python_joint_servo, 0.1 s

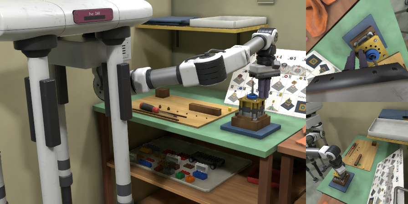R joints 79 101 -82 80 -80 100 -61, 694 -361 920, 0 1 -100, -89 45 0, 12. Torso joints 522. Base. Camera -696 -983 1309, 73 62 -27, 64 -77 -2
arm.servo_j([1.386, 1.760, -1.423, 1.395, -1.402, 1.747, -1.066])
arm.gripper.move(0.012)
torso.move(0.522)
base.move(0.000, 0.000, 0.000)

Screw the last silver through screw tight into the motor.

arm.servo_j([1.382, 1.744, -1.405, 1.393, -1.422, 1.766, -1.570])
